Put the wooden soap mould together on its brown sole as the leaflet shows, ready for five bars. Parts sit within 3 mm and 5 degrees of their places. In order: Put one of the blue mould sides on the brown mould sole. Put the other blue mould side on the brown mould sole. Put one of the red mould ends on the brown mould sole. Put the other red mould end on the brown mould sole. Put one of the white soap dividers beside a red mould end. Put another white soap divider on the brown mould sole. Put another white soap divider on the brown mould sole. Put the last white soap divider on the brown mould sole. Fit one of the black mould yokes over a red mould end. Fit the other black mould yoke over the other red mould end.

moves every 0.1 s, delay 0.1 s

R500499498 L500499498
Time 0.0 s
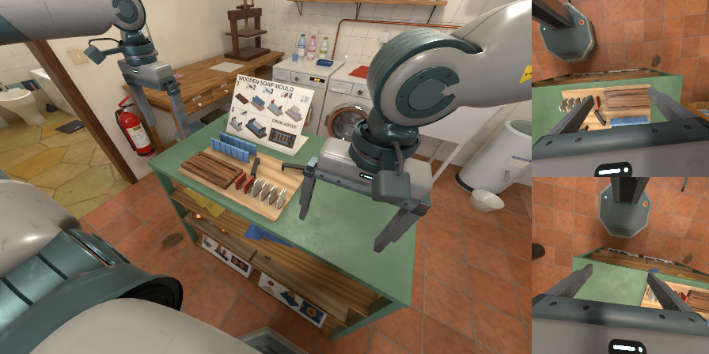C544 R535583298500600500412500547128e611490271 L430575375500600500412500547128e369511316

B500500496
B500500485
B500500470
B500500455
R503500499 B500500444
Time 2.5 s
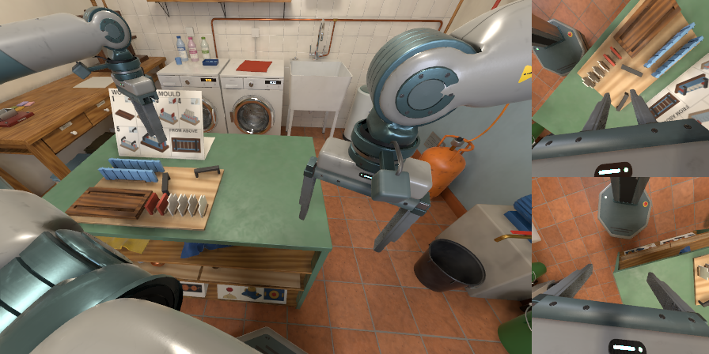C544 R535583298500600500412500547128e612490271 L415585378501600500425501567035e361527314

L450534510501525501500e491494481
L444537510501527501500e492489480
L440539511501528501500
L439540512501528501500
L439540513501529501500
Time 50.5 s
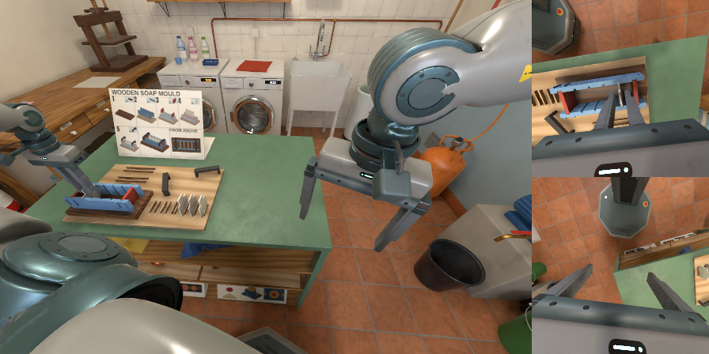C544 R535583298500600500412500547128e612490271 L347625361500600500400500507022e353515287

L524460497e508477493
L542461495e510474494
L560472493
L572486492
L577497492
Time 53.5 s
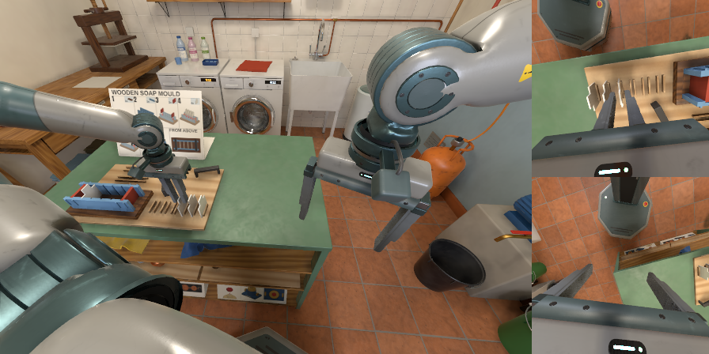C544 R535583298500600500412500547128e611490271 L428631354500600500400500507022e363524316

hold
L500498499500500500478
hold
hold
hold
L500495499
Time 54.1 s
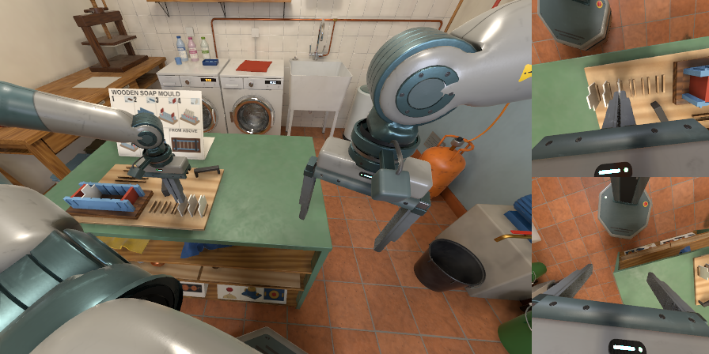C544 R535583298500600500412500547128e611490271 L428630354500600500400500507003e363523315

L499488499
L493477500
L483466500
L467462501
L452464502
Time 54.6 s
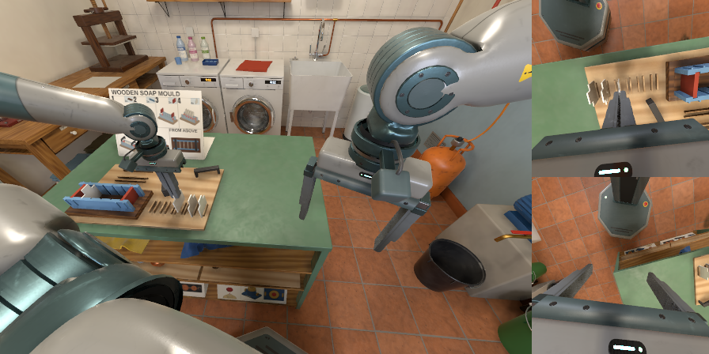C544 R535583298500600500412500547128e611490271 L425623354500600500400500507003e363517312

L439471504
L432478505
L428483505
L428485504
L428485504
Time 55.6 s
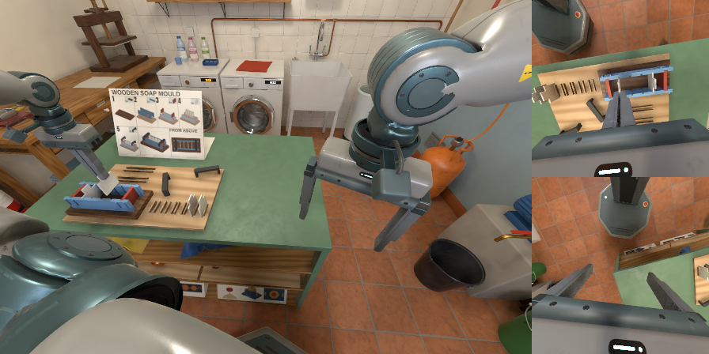C544 R535583298500600500412500547128e612490271 L369608359501600500400501507003e358503283

L460507502
L476511501
L489511500
L496507499
hold
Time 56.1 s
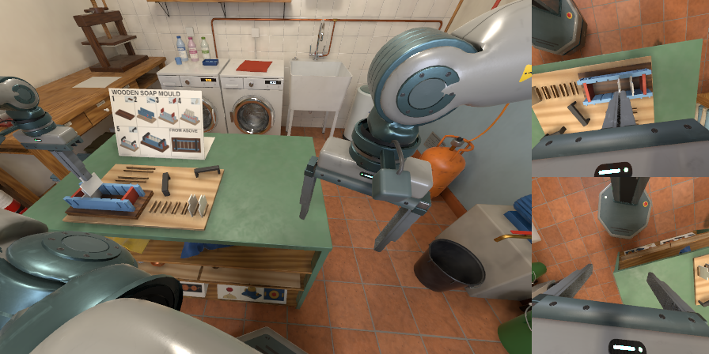C544 R535583298500600500412500547128e612490271 L356611360501600500400501507003e356507282

hold
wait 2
L501501499
L501503499
L500504498
L500505498
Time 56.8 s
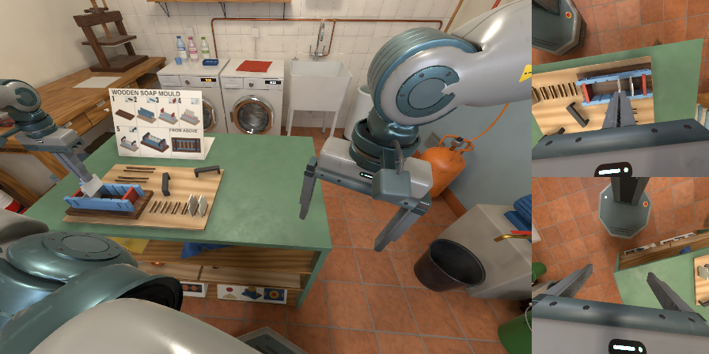C544 R535583298500600500412500547128e612490271 L356612360500600500400500507003e356508283

L500505498
L501506499
L501506499
L501506499500499501500
L500506498
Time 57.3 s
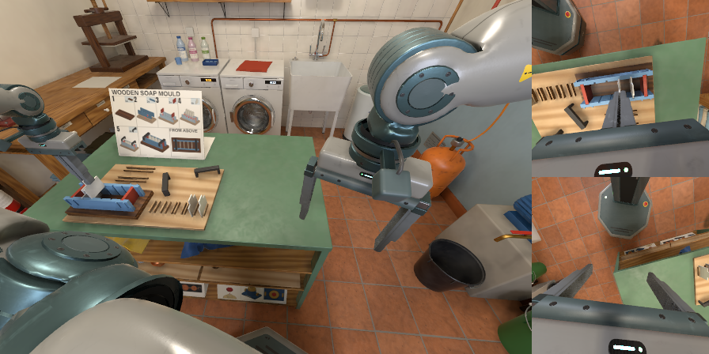C544 R535583298500600500412500547128e612490271 L356615360500600500400500507003e355509284

L500506498
L500506498
L500505499
L500505499
L500505499
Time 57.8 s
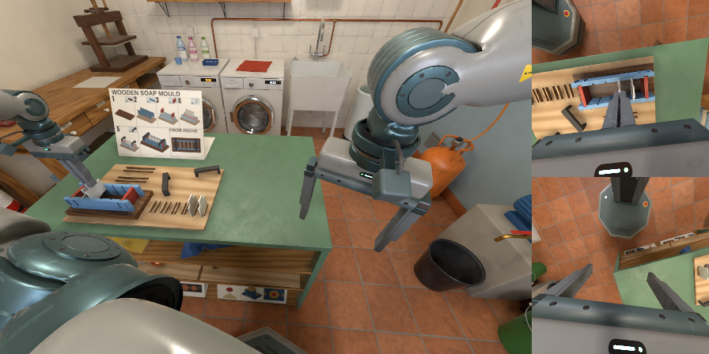C544 R535583298500600500412500547128e612490271 L355618360499600500400499506003e355510285

L501506499
L501506499
L501506498
L500506498
L500506499
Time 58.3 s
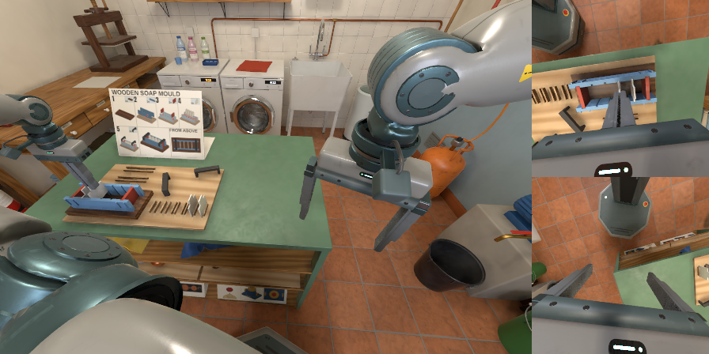C544 R535583298500600500412500547128e612490271 L356621360499600500400499506003e355511286

L500506499
L500506499
L500506499
L501505499
L501505498
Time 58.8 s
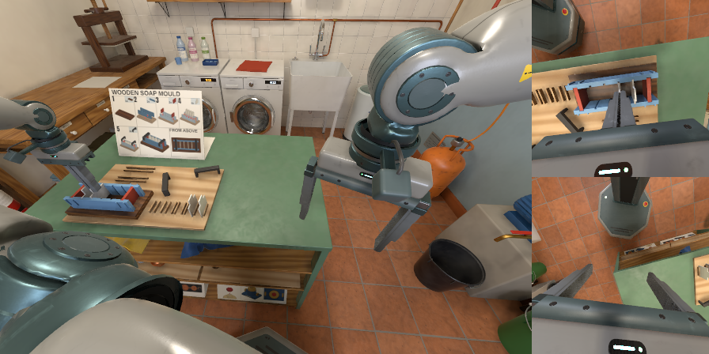C544 R535583298500600500412500547128e612490271 L355624360500600500400500506003e355512287

hold
hold
L500500499
hold
hold
L500500499500500500519
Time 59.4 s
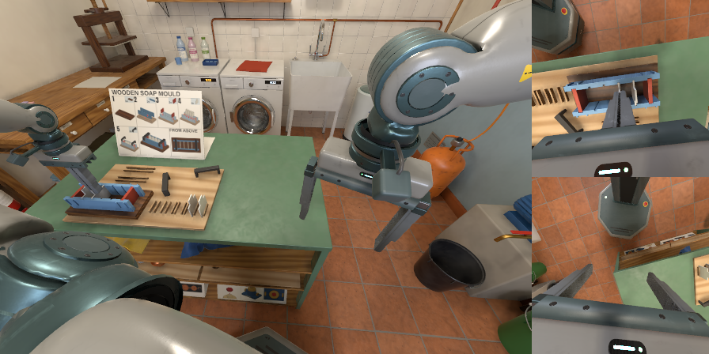C544 R535583298500600500412500547128e612490271 L355626360500600500400500506003e355513288

hold
hold
hold
L501492498
L502481498
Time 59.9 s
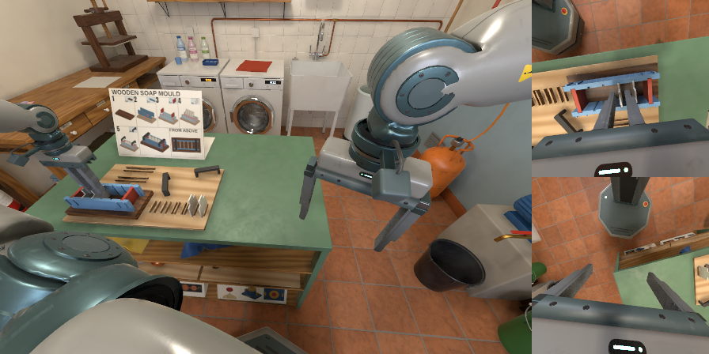C544 R535583298500600500412500547128e612490271 L355626360500600500400500506022e355513288

L510469498
L524459497
L543461495e510476494
L560472493e511478501
L571487492
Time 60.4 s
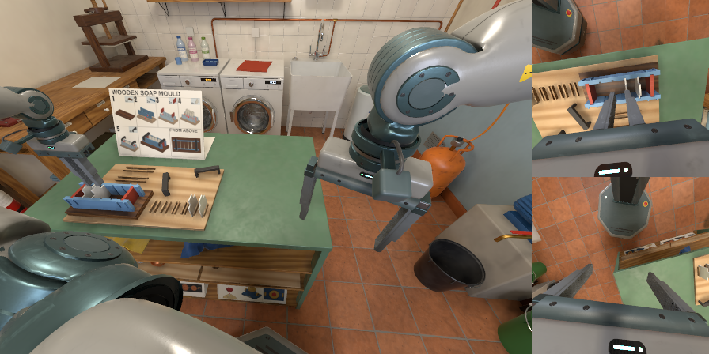C544 R535583298500600500412500547128e612490271 L362615360499600500400499506022e357507284

L576497493
L578503493
L579505492
L579506491
L580506491
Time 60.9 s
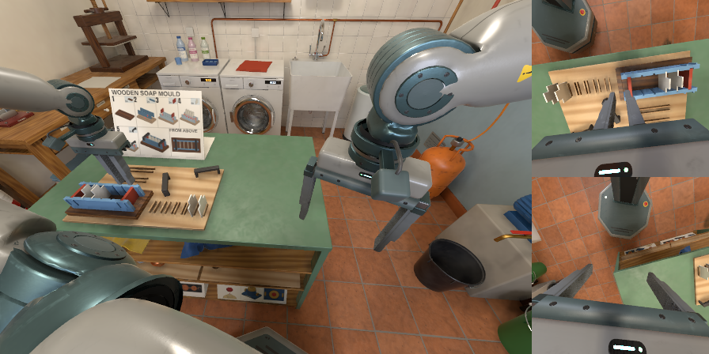C544 R535583298500600500412500547128e612490271 L392612357499600500400499506022e361503291

L579506492
L579508492e508528548
L573512492e509533550
L562516493e511536548
L546519495
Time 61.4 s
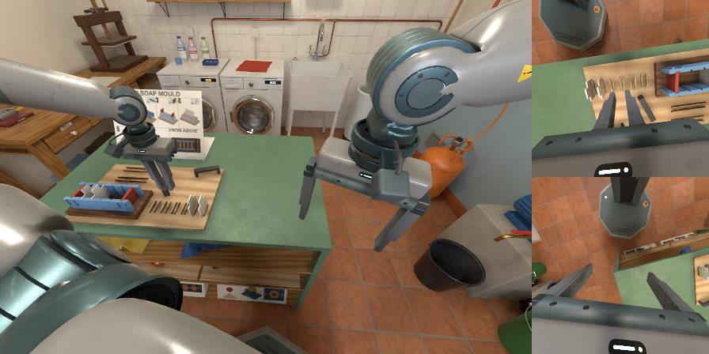C544 R535583298500600500412500547128e611490271 L424616355498600500400498506022e364511309

L529519496
L514515498
L506509498
hold
hold
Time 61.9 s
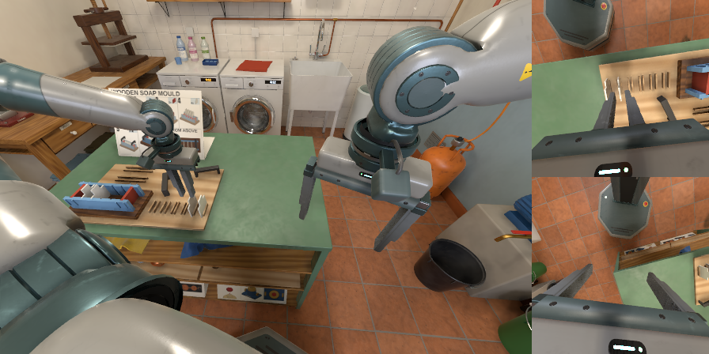C544 R535583298500600500412500547128e611490271 L436623353499600500400499506022e367519320

hold
hold
L500507499
L500515499
L500520498
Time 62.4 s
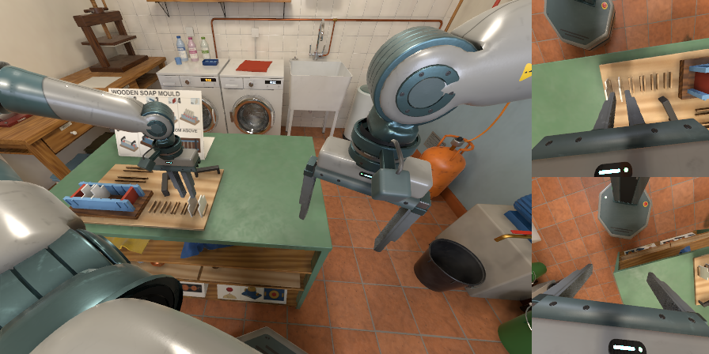C544 R535583298500600500412500547128e611490271 L437624353500600500400500506022e367520320

L500518499
L500512499501501499500
hold
hold
hold
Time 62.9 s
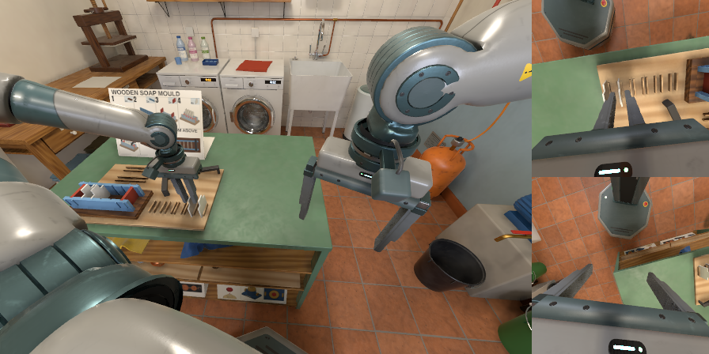C544 R535583298500600500412500547128e611490271 L437630353500600500400500507022e367525322

hold
hold
L500499499500500500478
hold
hold
hold
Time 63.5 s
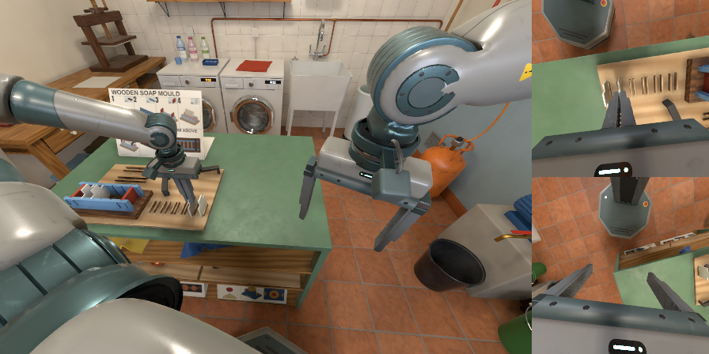C544 R535583298500600500412500547128e611490271 L437630354500600500400500507003e367525322

L500495498
L500487498
L494477499e501478490
L483467500e499466479
L469463501e495460467
L455466502500499501500
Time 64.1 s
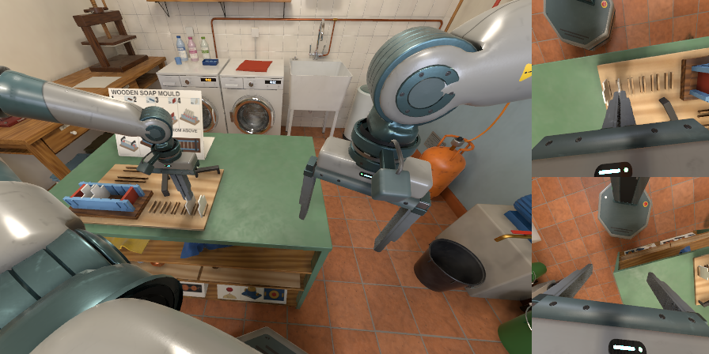C544 R535583298500600500412500547128e611490271 L435625354501600500400501507003e367519318

L444472503
L436478504
L431482504
L428484504
L427485504
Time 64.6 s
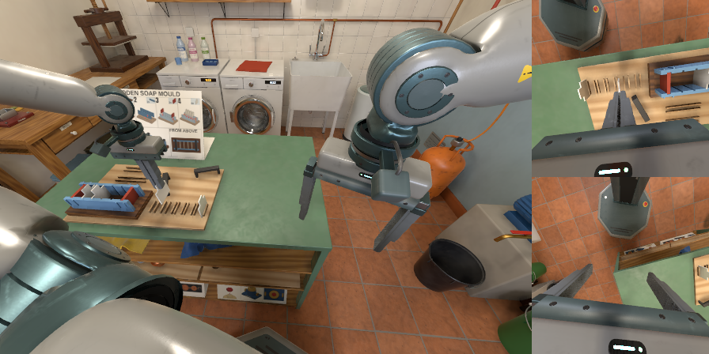C544 R535583298500600500412500547128e611490271 L412614356501600500400501506003e363505300

L427485504
L427486505
L428488505
L431492505
L441498503
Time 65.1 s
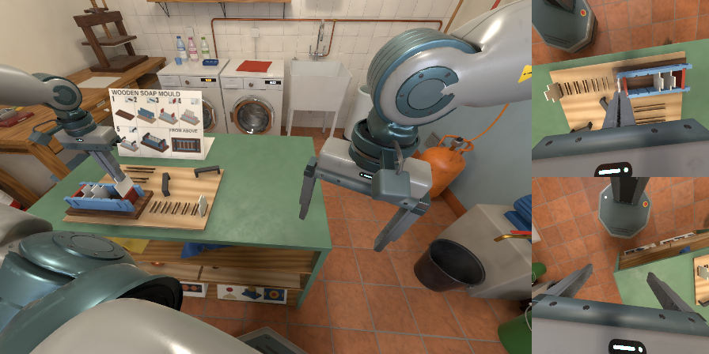C544 R535583298500600500412500547128e612490271 L382608358501600500400501506003e359502285

L455505502
L471510501
L485512500
hold
L499504499
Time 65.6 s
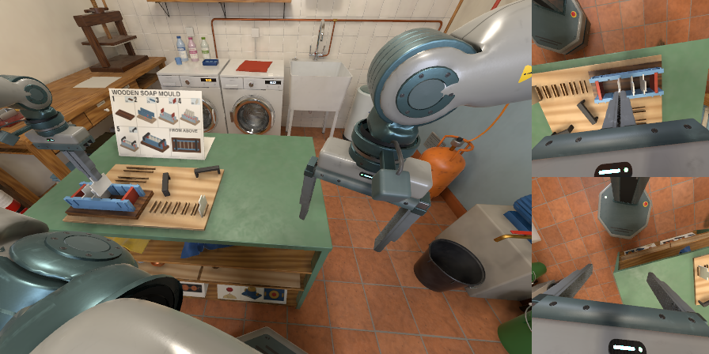C544 R535583298500600500412500547128e612490271 L364611359500600500400500506003e357505283

hold
hold
hold
hold
L500500499
L500502499
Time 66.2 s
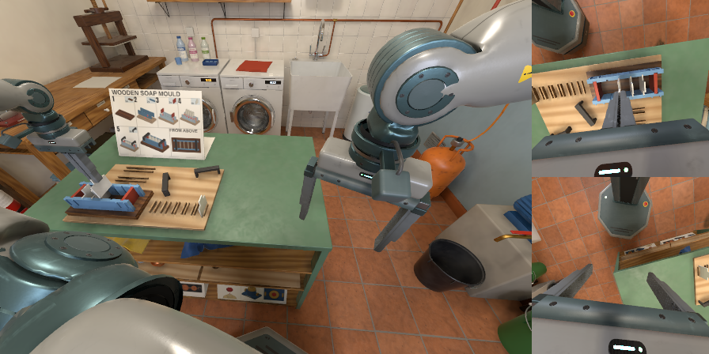C544 R535583298500600500412500547128e612490271 L364612360500600500400500506003e357506283

L500504499
L500506499
L501506499
L501506499
L501506498
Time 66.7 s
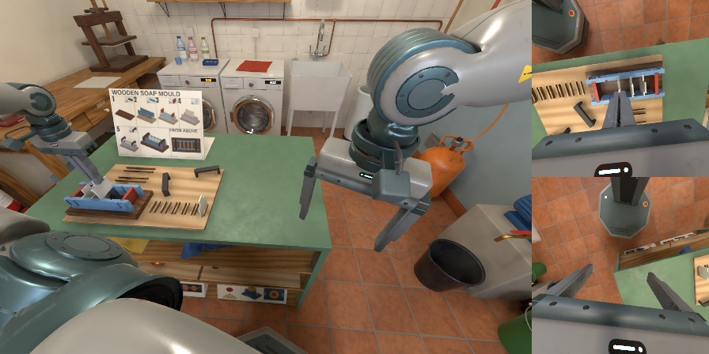C544 R535583298500600500412500547128e612490271 L364614360500600500400500506003e357507284

L500506498
L500506498
L500506499
L501506499
L500506499
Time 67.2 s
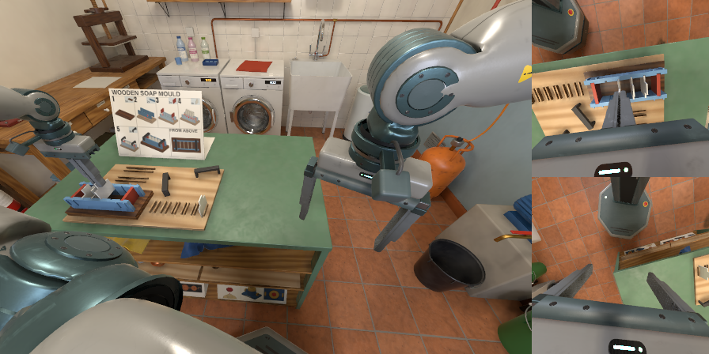C544 R535583298500600500412500547128e612490271 L364617360500600500400500506003e356508285

L500506498
L500505498
L501505499
L501505499
L501506499
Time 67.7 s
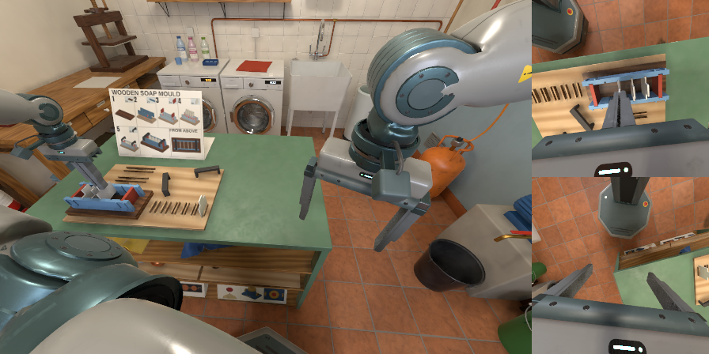C544 R535583298500600500412500547128e612490271 L364620360500600500400500506003e356509286

L500506498
L500506498
L500506498
L501506499
L501506499
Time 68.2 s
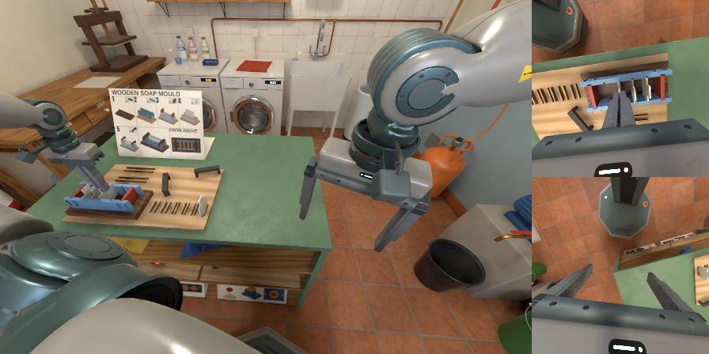C544 R535583298500600500412500547128e612490271 L364623360500600500400500506003e356510287

L500506499
L500505499
hold
hold
hold
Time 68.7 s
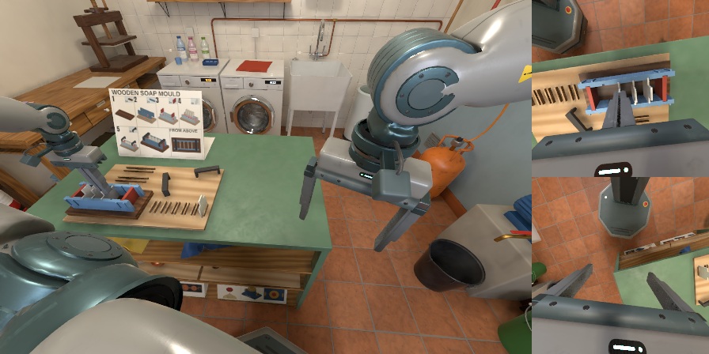C544 R535583298500600500412500547128e612490271 L364626360500600500400500506003e355512288

L501500498500500500519
hold
hold
L500498499
L500495499
L501485499
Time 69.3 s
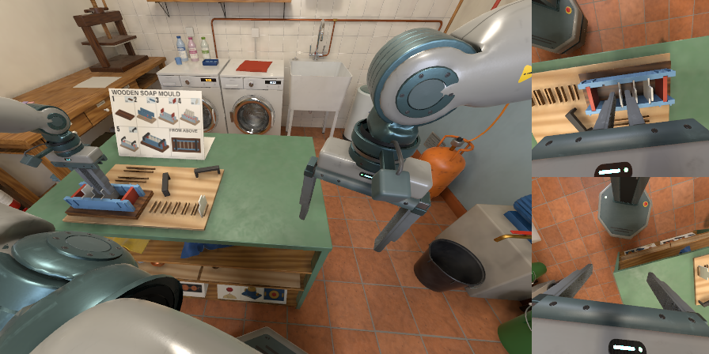C544 R535583298500600500412500547128e612490271 L364626360500600500400500506022e355512288

L506473498
L520462497
L537459495e509478494
L556469494e511480502
L568482493
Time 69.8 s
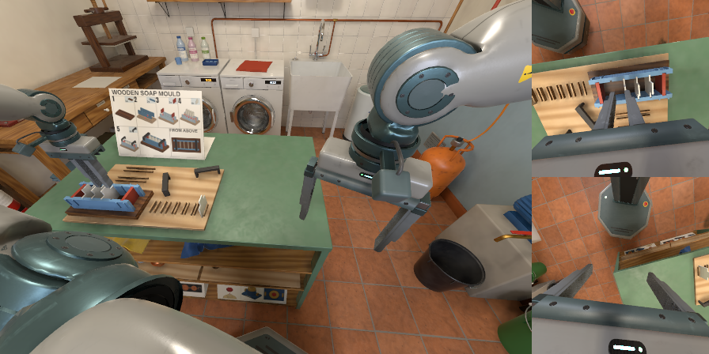C544 R535583298500600500412500547128e612490271 L369616359500600500400500506022e357506285

L576495492
L578501492
L579505492
L579506491
L579506491
